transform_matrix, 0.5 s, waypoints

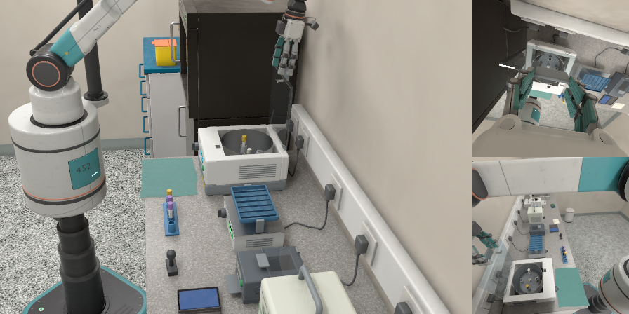R 621 480 1340, -10 -10 -99, 71 -71 0, 70. Camera 1344 -855 1863, -48 72 -51, 82 57 4
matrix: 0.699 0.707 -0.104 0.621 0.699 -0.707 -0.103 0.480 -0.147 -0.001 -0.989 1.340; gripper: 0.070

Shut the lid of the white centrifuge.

matrix: 0.702 0.708 -0.081 0.541 0.703 -0.707 -0.076 0.401 -0.111 -0.004 -0.994 1.315; gripper: 0.066
